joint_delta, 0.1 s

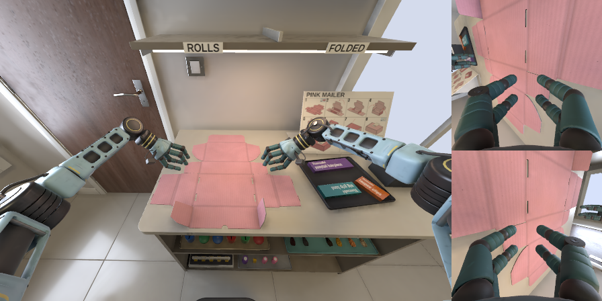R joints 91 44 -106 66 -39 66 96, 575 -179 71, -1 67 -74, 0 74 67, 30, tips 19 -23 131, 19 23 131, -19 23 131, -19 -23 131. L joints 67 41 -63 63 111 -81 -76, 578 182 72, -1 -68 -73, 1 73 -68, 30, tips 19 23 131, 19 -23 131, -19 -23 131, -19 23 131. Torso joints 618. Base. Head 0 41. Camera 138 0 525, 75 0 -66, 0 -100 0

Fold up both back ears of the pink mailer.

R452431513351517536432501t500500500i500500500m500500500r500500500 L511430497348483484417501t500500501i500500500m500500500r500500501 B500500500 E501500
